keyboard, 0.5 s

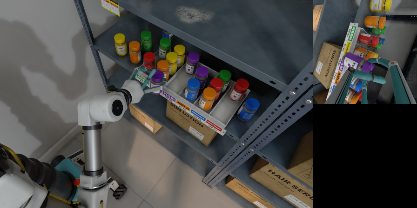R -13 665 532, 44 47 76, 45 -85 26, 65, tips 0 54 154, 17 9 200, -39 20 199. Base. Camera 1573, 0 85 52, 100 0 0

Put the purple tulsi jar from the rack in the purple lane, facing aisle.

> d63 f6 w33 e13 l1 x15
